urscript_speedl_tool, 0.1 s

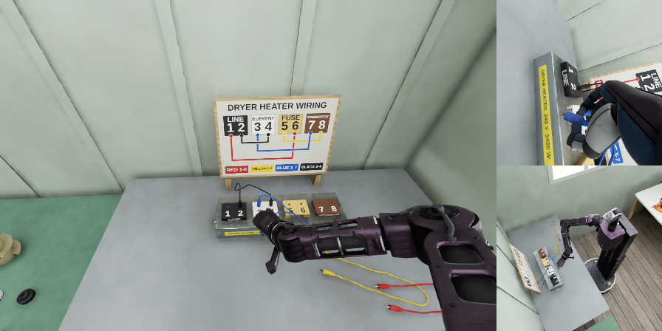R 52 606 381, 16 89 43, -73 -19 66, 3, tips 14 28 90, 16 48 92, 6 38 53, -9 35 47, -18 35 43. Base. Head -3 42. Camera 1537, 0 67 74, 100 0 0

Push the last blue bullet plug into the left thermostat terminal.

speedl(in_tool([-0.185, -0.080, 0.041, -0.07, -0.59, -0.38]), a=5)
rq_move(254)
set_thumb([0.000, 0.000, 0.000])
set_index([0.000, 0.000, 0.000])
set_middle([0.000, 0.000, 0.000])
set_ring([0.000, 0.000, 0.000])
set_little([0.000, 0.000, 0.000])
set_base([0.000, 0.000, 0.00])
set_head([0.00, 0.00])
